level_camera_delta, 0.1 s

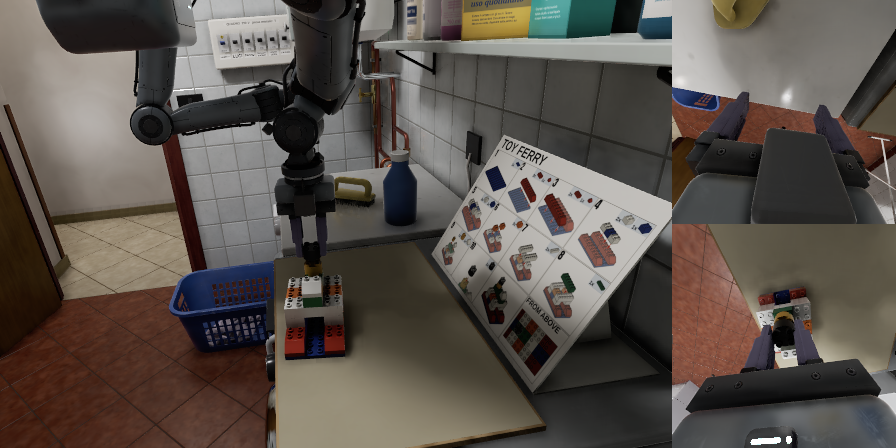R -66 331 658, 0 100 1, 100 0 1, 30. L -110 337 1136, 0 100 0, 17 0 -98, 94. Base. Camera 474, -3 40 91, 100 7 0

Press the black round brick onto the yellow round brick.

R500500499500500500470 L500500499500500500500 B500500500
